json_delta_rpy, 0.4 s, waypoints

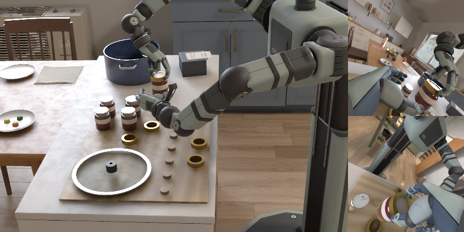R 481 -243 1017, 0 2 -100, -62 78 1, 50, tips 13 9 105, 19 71 105, 6 72 105, -8 36 47. L 523 -145 997, -46 -87 -14, -88 47 0, 71, tips 12 2 104, 17 -80 105, 3 -81 105, -11 -81 103. Base. Camera 847 1395 1792, -21 -84 -49, -96 27 -5

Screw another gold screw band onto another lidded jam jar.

{"right": {"position": {"x": 15.5, "y": 2.2, "z": 3.7}, "rotation": {"roll": -0.4, "pitch": -0.2, "yaw": 43.1}, "grip": 0.43, "thumb": {"thumb_x": 2.0, "thumb_y": 40.0, "thumb_z": -13.0}, "index": {"index_x": -1.0, "index_y": -21.0, "index_z": -3.0}, "middle": {"middle_x": -0.4, "middle_y": -21.3, "middle_z": -5.7}, "ring": {"ring_x": 0.0, "ring_y": 0.1, "ring_z": 0.0}}, "left": {"position": {"x": -18.7, "y": -78.2, "z": -11.9}, "rotation": {"roll": 0.2, "pitch": 0.0, "yaw": -1.3}, "thumb": {"thumb_x": -0.1, "thumb_y": 0.1, "thumb_z": 0.0}, "middle": {"middle_x": -0.3, "middle_y": -0.7, "middle_z": 0.4}, "ring": {"ring_x": 0.0, "ring_y": 0.2, "ring_z": 0.0}}}
